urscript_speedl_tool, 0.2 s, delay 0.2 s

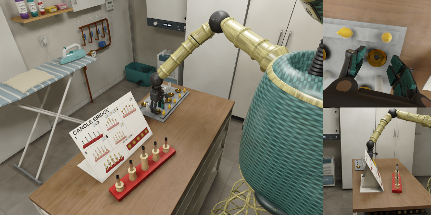R -38 902 1193, 1 100 1, -66 1 -76, 64. Base. Camera 947, -1 60 80, 100 1 0

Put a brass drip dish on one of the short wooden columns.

speedl(in_tool([0.001, -0.001, 0.005, 0.00, 0.00, 0.00]), a=5)
rq_move(108)
set_base([0.000, 0.000, 0.00])
